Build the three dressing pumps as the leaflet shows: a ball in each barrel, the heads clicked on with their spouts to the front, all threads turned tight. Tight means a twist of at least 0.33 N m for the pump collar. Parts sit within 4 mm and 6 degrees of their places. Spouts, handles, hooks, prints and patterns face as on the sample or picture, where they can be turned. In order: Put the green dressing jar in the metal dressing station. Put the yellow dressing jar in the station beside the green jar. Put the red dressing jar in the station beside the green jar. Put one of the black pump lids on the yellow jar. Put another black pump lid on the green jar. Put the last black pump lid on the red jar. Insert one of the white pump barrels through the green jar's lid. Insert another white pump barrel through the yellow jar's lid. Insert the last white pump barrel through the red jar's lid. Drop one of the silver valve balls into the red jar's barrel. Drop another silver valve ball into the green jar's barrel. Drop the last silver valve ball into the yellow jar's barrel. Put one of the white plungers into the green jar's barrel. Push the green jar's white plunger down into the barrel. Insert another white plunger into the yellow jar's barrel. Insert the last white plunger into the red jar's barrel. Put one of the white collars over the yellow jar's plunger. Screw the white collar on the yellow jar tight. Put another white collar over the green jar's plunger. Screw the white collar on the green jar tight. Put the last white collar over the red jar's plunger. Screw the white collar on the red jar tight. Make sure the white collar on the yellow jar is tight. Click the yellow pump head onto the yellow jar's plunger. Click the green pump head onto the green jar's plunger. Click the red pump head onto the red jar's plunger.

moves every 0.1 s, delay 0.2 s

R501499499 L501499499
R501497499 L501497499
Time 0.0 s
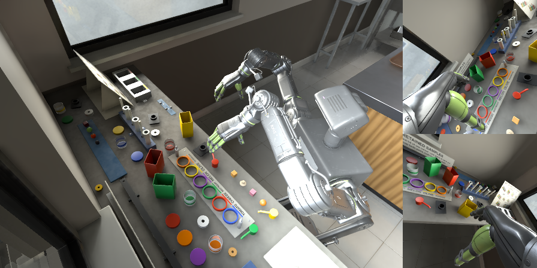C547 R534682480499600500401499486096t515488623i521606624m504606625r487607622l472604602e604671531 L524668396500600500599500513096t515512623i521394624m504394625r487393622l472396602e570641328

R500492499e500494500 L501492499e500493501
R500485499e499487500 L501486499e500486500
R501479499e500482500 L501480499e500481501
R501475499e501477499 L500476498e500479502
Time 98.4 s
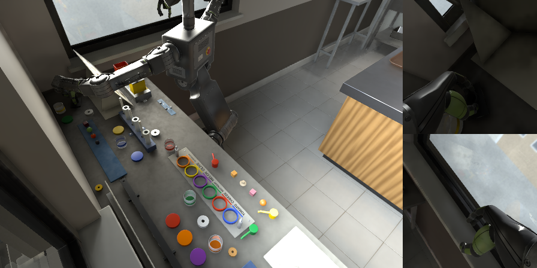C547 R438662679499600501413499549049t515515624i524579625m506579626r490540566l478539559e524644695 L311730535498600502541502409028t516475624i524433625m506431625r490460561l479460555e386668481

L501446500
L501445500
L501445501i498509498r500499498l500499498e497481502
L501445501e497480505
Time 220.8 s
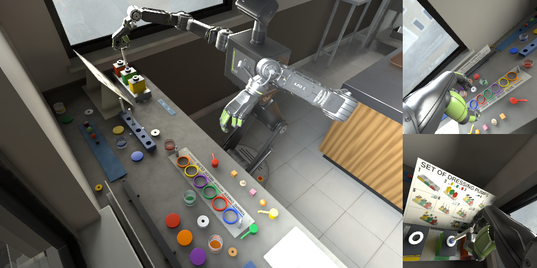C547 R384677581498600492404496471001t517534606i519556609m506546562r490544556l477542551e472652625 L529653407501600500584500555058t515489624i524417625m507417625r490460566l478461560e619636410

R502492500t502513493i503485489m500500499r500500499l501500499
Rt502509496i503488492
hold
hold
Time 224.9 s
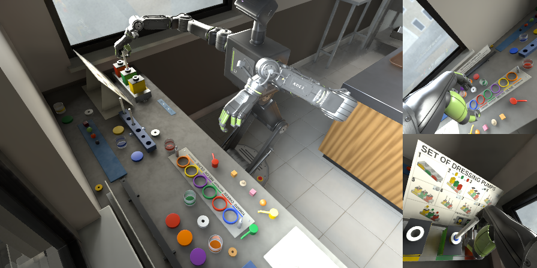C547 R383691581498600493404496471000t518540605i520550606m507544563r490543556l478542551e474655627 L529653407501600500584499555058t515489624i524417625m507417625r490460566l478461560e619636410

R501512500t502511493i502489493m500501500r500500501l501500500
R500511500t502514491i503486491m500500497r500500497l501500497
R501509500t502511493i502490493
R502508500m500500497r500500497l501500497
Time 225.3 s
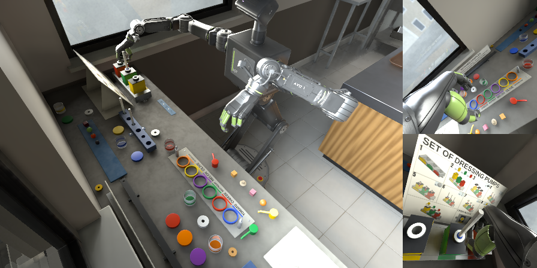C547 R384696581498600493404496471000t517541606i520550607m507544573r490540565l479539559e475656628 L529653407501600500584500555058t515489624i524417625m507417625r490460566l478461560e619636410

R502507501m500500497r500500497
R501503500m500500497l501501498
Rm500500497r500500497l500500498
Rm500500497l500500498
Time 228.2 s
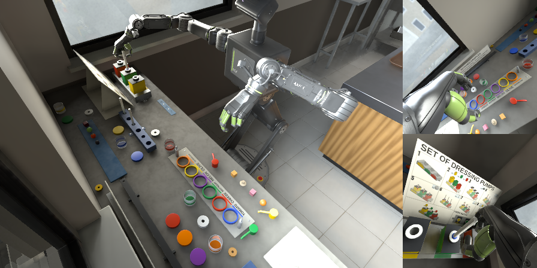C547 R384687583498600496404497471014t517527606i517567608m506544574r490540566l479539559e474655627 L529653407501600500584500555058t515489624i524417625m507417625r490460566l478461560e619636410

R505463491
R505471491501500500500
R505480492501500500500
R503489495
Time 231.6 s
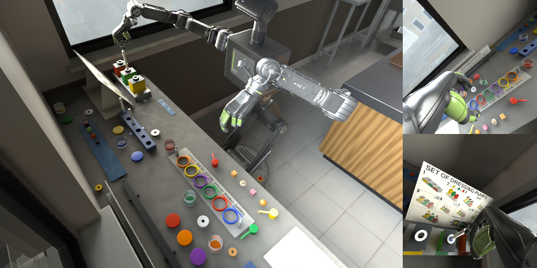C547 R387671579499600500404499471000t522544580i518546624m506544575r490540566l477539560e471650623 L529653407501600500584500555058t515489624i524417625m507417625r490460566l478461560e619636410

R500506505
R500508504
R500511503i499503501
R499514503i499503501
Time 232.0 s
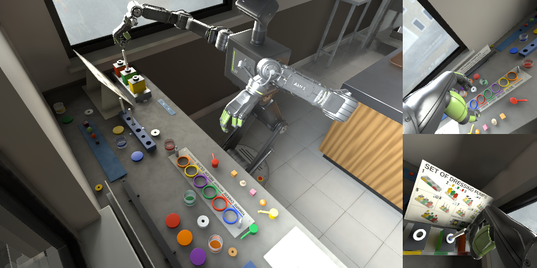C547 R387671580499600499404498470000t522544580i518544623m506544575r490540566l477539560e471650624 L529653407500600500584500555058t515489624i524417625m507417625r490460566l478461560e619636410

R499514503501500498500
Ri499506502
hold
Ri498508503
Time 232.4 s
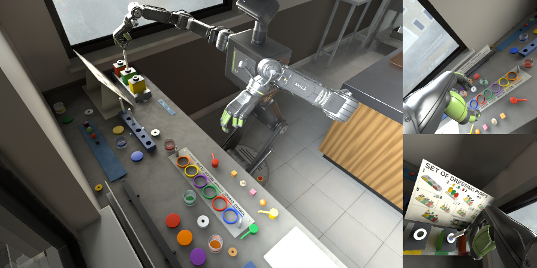C547 R387672580499600499405498470000t521543581i518541622m506544575r490540566l477539560e472651624 L530653407500600500584500555058t515489624i524417625m507417625r490460566l478461560e619636410

Ri498509503
hold
Ri498510503
Ri498510503
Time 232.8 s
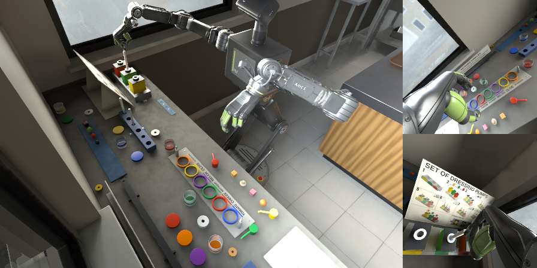C547 R387673580499600499405499470000t521543581i518542622m506544575r490540566l477539560e471651624 L530653407500600500584500555058t515489624i524417625m507417625r490460566l478461560e619636410

Ri498511503
hold
Ri497512504
R499508503i497512504
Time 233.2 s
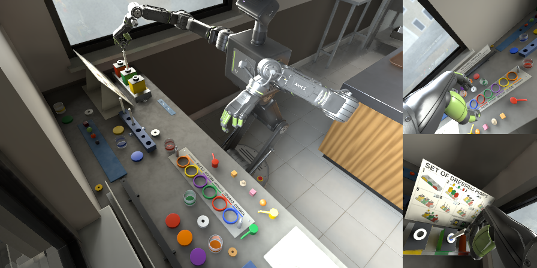C547 R387673580499600499405499470000t521543581i518544623m506544575r490540566l477539560e471651624 L530653407500600500584500555058t515489624i524417625m507417625r490460566l478461560e619636410

R499502503i497513504
R499495503i497514503
R499489502
R500484501i499501500
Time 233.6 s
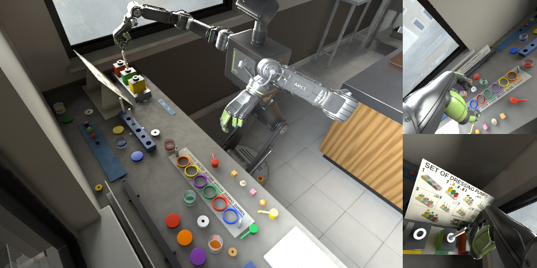C547 R387672580500600499405500470000t522544580i516552626m506544575r490540566l477539560e471651623 L529653407500600500584500555058t515489624i524417625m507417625r490460566l478461560e619636410

R503487500i501495499
Ri501494498
Ri501496499
Ri500498499
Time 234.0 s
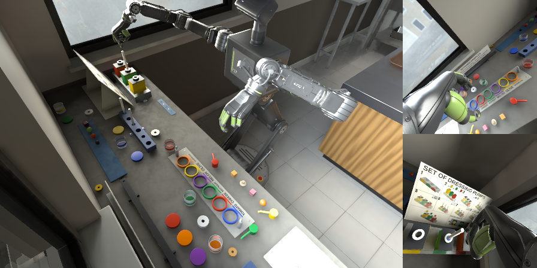C547 R386668581500600500405500470000t522544580i517551626m506544575r490540566l477539560e470649622 L529653407501600500584500555058t515489624i524417625m507417625r490460566l478461560e619636410

hold
hold
R500499500
hold
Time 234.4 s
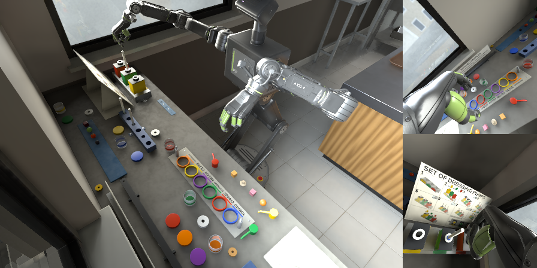C547 R387668581500600500404500470000t522544580i517548624m506544575r490540566l477539560e470649622 L529653407501600500584500555058t515489624i524417625m507417625r490460566l478461560e619636410

R501499500
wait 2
Rt502502501i499505502m500500501
Rt513514507i498531505m499501516r500499507l500500501
Rt525528508i501563496m498526544r499506531l500499513
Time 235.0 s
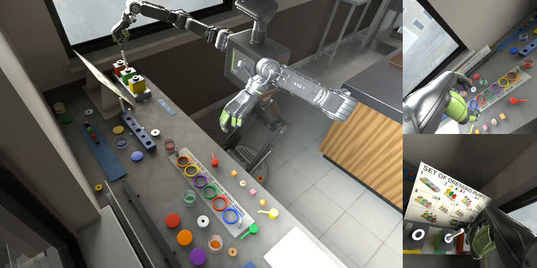C547 R386668581500600500405500470000t522544580i517548624m506544575r490540566l477539560e470649622 L529653407501600500584500555058t515489624i524417625m507417625r490460566l478461560e619636410

Rt530540502i506579476m498578544r495547553l493521540
Rt523542490i510563469m499606508r493598527l484565537
Rt510533484i509534477r494590502l480578513
Rt499520486r496552482l487558488
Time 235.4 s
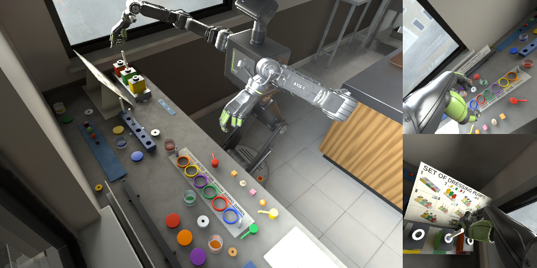C547 R386668581500600500405500470015t552577590i519620617m504594627r489564615l475546591e470649622 L529653407501600500584500555058t515489624i524417625m507417625r490460566l478461560e619636410

Rt498509492i502505495m500507492r499515489l499522487
Rt497503498i501500499m500503496r500508493l502508493
R501500500500501502500t499501500i500500499m500502498r500506494l501506494
R500504499500502504500t499499502
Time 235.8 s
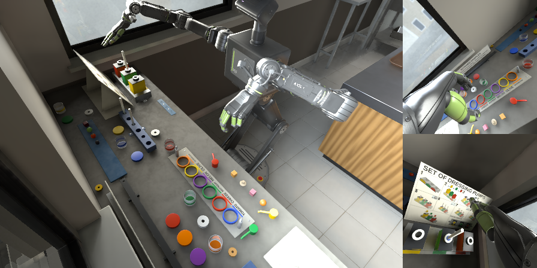C547 R386668581500600500405500470028t557604574i526641600m504652604r483640603l460618591e470649622 L529653407501600500584500555058t515489624i524417625m507417625r490460566l478461560e619636410

R499509498500504507500t500500501i501505494
R498513497500507510500i501505494
R498515496499508512500
R497516496498509514500
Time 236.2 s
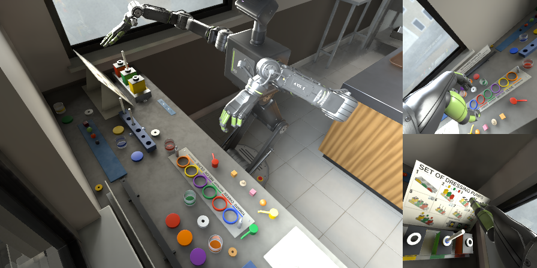C547 R385671580492600500403492475028t556604575i526640601m504654602r483645598l460623585e472651624 L529653407501600500584500555058t515489624i524417625m507417625r490460566l478461560e619636410

R497517496498509514500
R497518496498508514500
R496519495497508514500
R497522496497508513500
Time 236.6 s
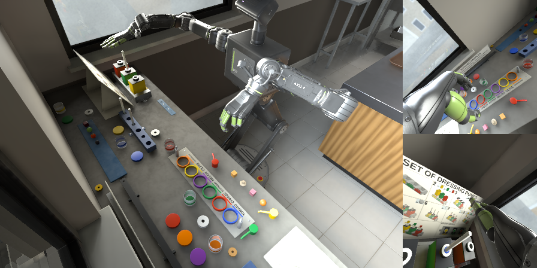C547 R382678578472596501405472489028t556604575i527641601m504654602r483645597l460623585e476654629 L529653407501600500584500555058t515489624i524417625m507417625r490460566l478461560e619636410

R497520496497506511500
R498515497497505508500
R500509498498503505500
hold
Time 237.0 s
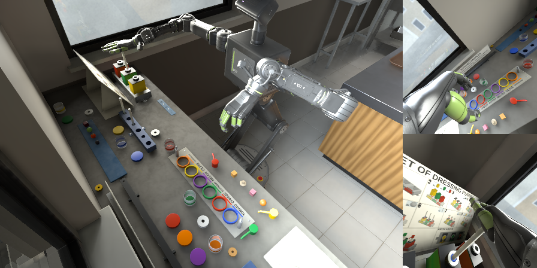C547 R380687577455590501410455500028t556604575i527641601m504654602r483645597l460623585e478657631 L529653407501600500584500555058t515489624i524417625m507417625r490460566l478461560e619636410

hold
R501498501
hold
hold
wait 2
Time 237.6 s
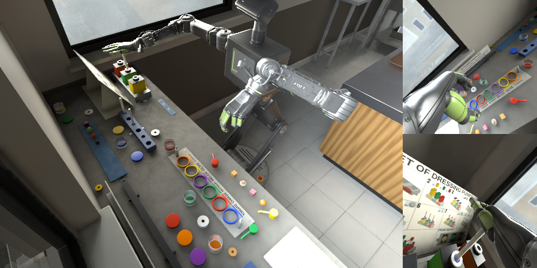C547 R379689576453588500412453502028t556604575i527641601m504654602r483645597l460623585e478658631 L529653407501600500584500555058t515489624i524417625m507417625r490460566l478461560e619636410

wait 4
R497502501
R494505501
R496507501
R499507500
R502506502500501501500
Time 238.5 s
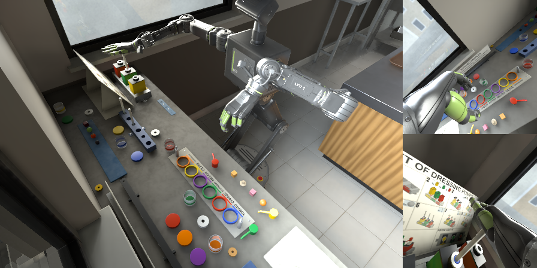C547 R378690577453588501412453502028t556604575i527641601m504654602r483645597l460623585e477658630 L529653407501600500584500555058t515489624i524417625m507417625r490460566l478461560e619636410

R504505503
R504505504
R503507504
R502510503
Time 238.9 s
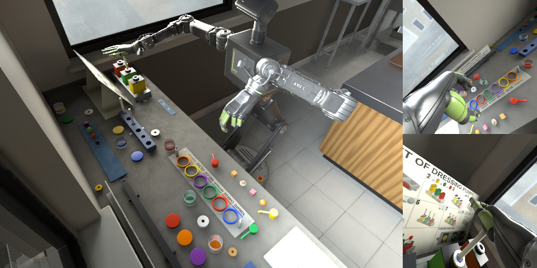C547 R378693577452588501412452502028t556604575i527641601m504654602r483645597l460623585e477658630 L529653407501600500584500555058t515489624i524417625m507417625r490460566l478461560e619636410

R501512502
R501512502
R500511502
hold
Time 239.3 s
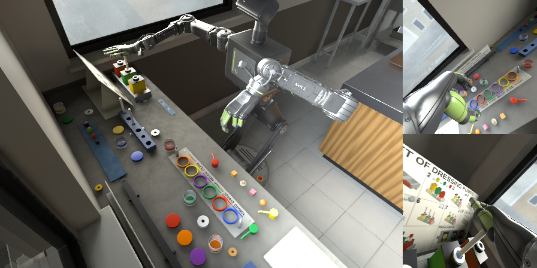C547 R379694578452588501412452502028t556604575i527641601m504654602r483645597l460623585e478658631 L530653407500600500584500555058t515489624i524417625m507417625r490460566l478461560e619636410

hold
R497511503
R496513504
R496514504
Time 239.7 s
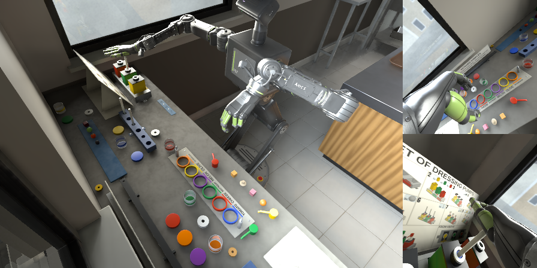C547 R379694578452588501412452502028t556604575i527641601m504654602r483645597l460623585e478658631 L530653407500600500584500555058t515489624i524417625m507417625r490460566l478461560e619636410

R496514503
R497515503
R499516502
hold
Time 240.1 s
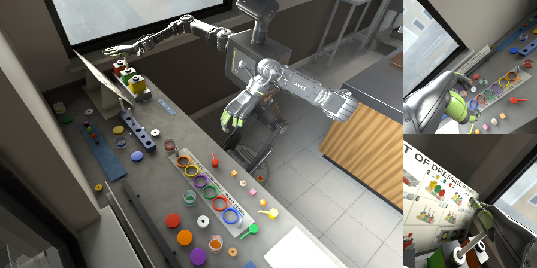C547 R377695579452588501412452502028t556604575i527641601m504654602r483645597l460623585e477659631 L530653407500600500584500555058t515489624i524417625m507417625r490460566l478461560e619636410

hold
hold
R499515501
R500519501
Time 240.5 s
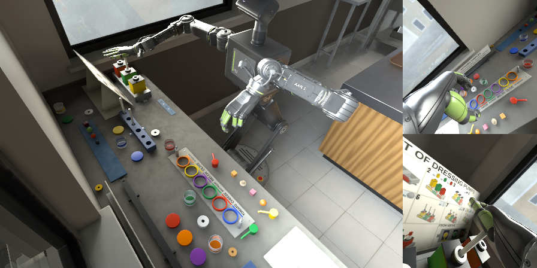C547 R377697579452588501412452502028t556604575i527641601m504654602r483645597l460623585e477659630 L529653407500600500584500555058t515489624i524417625m507417625r490460566l478461560e619636410

R500522501
R500523500
R499523500
R499522501
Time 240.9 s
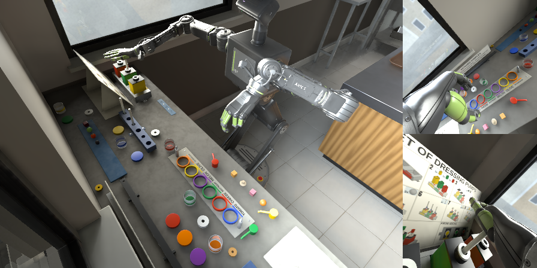C547 R377700578452588501412452502028t556604575i527641601m504654602r483645597l460623585e477659630 L530653407500600500584500555058t515489624i524417625m507417625r490460566l478461560e619636410

R500522502
R500522502e497500498
R499522501500500500500
R499521501
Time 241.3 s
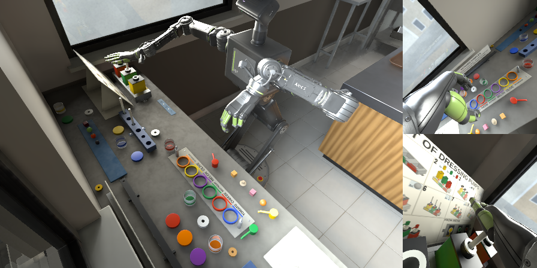C547 R378706578453588501412453502028t556604575i527641601m504654602r483645597l460623585e476660629 L530653407500600500584500555058t515489624i524417625m507417625r490460566l478461560e619636410

R500521501
R500518502
R500515502
hold
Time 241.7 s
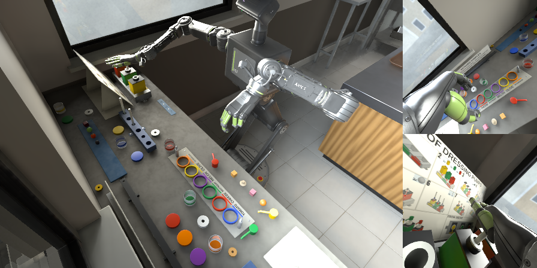C547 R377710578453588501412453502028t556604575i527641601m504654602r483645597l460623585e475660628 L530653407500600500584500555058t515489624i524417625m507417625r490460566l478461560e619636410

hold
hold
R499512502
R499513502
R500513502
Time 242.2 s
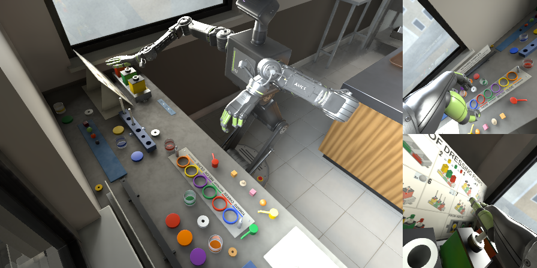C547 R377711578453588501412453502028t556604575i527641601m504654602r483645597l460623585e475661628 L530653407500600500584500555058t515489624i524417625m507417625r490460566l478461560e619636410

R500511502
hold
hold
R499503502
R499494502500500500500
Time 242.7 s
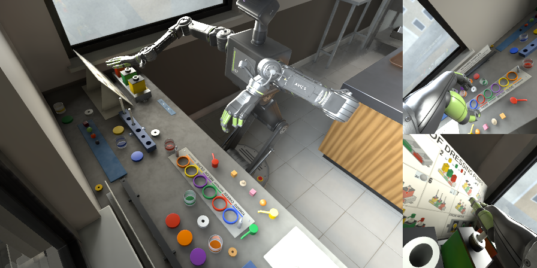C547 R377712578453588501412453502028t556604575i527641601m504654602r483645597l460623585e475661628 L530653407500600500584500555058t515489624i524417625m507417625r490460566l478461560e619636410

R499482502500500497500
R501471502500500493500
R503469501500500489500
R504470500500500486500
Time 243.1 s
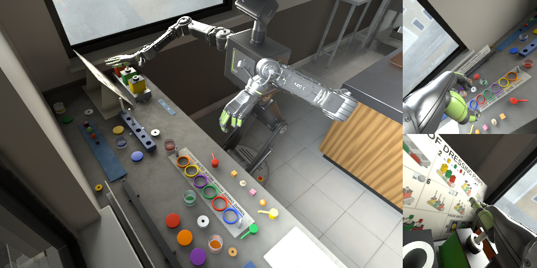C547 R377709578455590502411455502028t556604575i527641601m504654602r483645597l460623585e475660629 L529653407501600500584499555058t515489624i524417625m507417625r490460566l478461560e619636410

R503472499500500484500
R502473500500500484500
R502474500500500484500
R503476500500500485500e489487484
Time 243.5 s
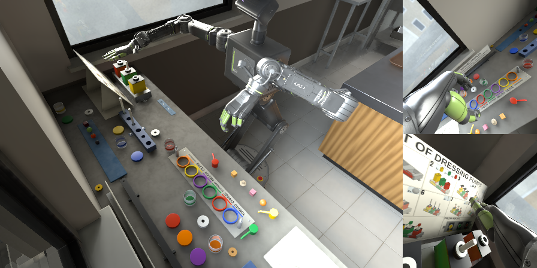C547 R379697578475597501403474502028t556604575i527641601m504654602r483645597l460623585e474657627 L529653407500600500584500555058t515489624i524417625m507417625r490460566l478461560e619636410

R503481500500500489500
R503485500500500493500
R503492500500500496500
hold
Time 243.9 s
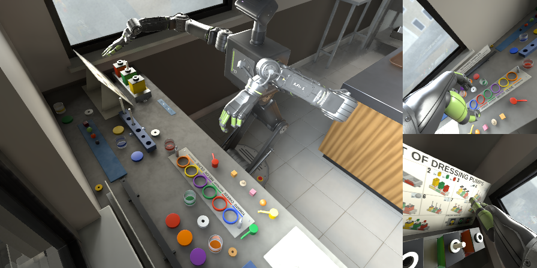C547 R380687578496600500400496502028t556604575i527641601m504654602r483645597l460623585e469652621 L529654407501600500584499555058t515489624i524417625m507417625r490460566l478461560e619636410

hold
hold
hold
R501499500
hold
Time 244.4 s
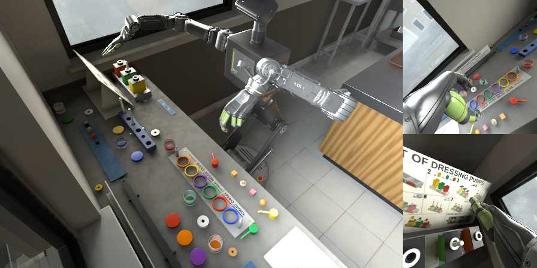C547 R381686578500600500400500502028t556604575i527641601m504654602r483645597l460623585e468651619 L529653407501600500584500555058t515489624i524417625m507417625r490460566l478461560e619636410

hold
Rt503498501i499501498m500499500
Rt518482510i496494506m500477517r500491508l500498502
Rt521454529i492481516m500428520r502455523l502482513
Rt501426543i491471519m501400487r505411506l511439515
Rt458411540i493479512m502420458r507410462l518422484
Rt444428522i497485507m502464457r506445451l514442462
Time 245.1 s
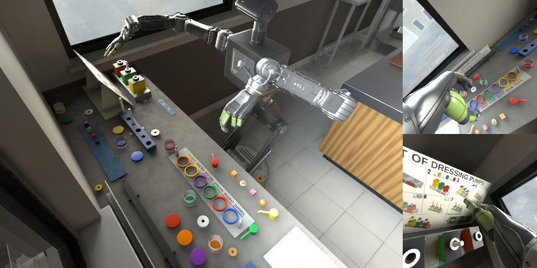C547 R380686578499600500400499502026t572586586i522632609m504623622r483630610l460618590e468651619 L529653407501600500584500555058t515489624i524417625m507417625r490460566l478461560e619636410

Rt455458504l511479464
Rt482482497m501498493l504499485
Rt490492498m500500495r500500494l502500494
R502497496t495502501i500498501l501500496
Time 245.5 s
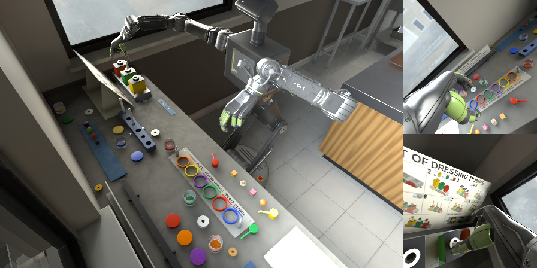C547 R381686578499600500400499502064t525495625i516606624m506544579r490540573l478540566e468651619 L529653407501600500584500555058t515489624i524417625m507417625r490460566l478461560e619636410

R505494488t496502501i500497501
R507493480t499504501i500496501l500499499
R509495473r500500499
R511499470t500512503i500488503m500500499r500500498l500500499
